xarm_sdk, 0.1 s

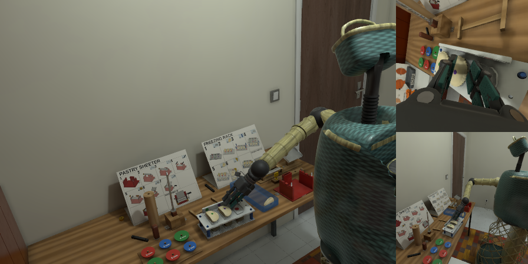R 580 229 121, 30 64 -71, -6 -73 -68, 32. Base. Camera -506 886 1046, 83 -41 -39, -48 -87 -11
arm.set_servo_cartesian([579.6, 228.7, 120.7, -136.4, -10.1, -14.6])
arm.set_gripper_position(243)
base.move(0.0, 0.0, 0.0)

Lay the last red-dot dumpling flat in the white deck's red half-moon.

arm.set_servo_cartesian([579.7, 236.3, 121.7, -136.3, -10.2, -14.6])
base.move(0.1, 0.0, 0.0)
